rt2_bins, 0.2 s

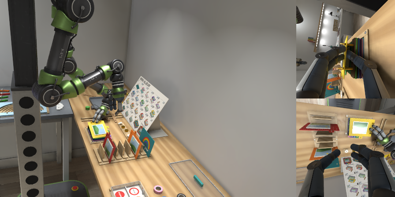R 302 -174 1036, 1 25 -97, -15 96 24, 25, tips 0 -22 146, 12 20 147, -12 20 147. L 256 44 849, -59 -79 -19, 1 23 -97, 0, tips 0 7 145, 12 -7 147, -12 -8 146. Base. Camera -90 -1306 1629, 42 82 -39, 91 -40 12

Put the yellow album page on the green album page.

0 128 128 128 128 128 128 204 128 128 128 128 128 128 128 128 128 128 128 127 140 118 125 255 128 133 130 128 124 130 128 125 129 128 128 128
